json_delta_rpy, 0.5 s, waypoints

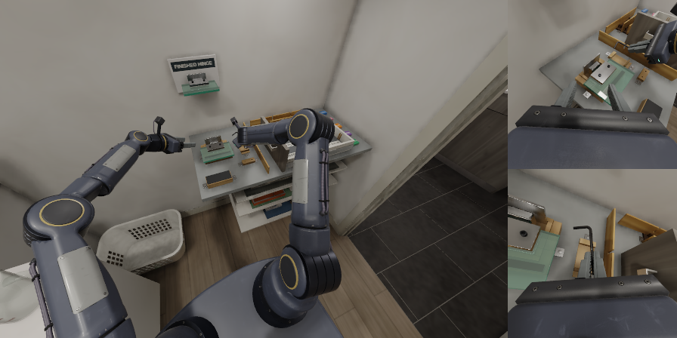R 709 -344 87, 72 -26 -65, 4 -91 41, 4. L 736 -73 152, 39 -74 -55, -88 -47 0, 60. Base. Head -29 48. Camera 43 -39 654, 58 -33 -74, -49 -87 0

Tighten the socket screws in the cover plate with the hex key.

{"right": {"position": {"x": 3.5, "y": 26.7, "z": 20.0}, "rotation": {"roll": -27.9, "pitch": -6.8, "yaw": 17.5}, "grip": 0.00}, "left": {"position": {"x": -0.6, "y": -0.6, "z": 0.4}, "rotation": {"roll": 0.1, "pitch": -0.4, "yaw": -0.4}}, "base": {"forward": 0.4, "left": 0.0, "turn_left": 0.0}}
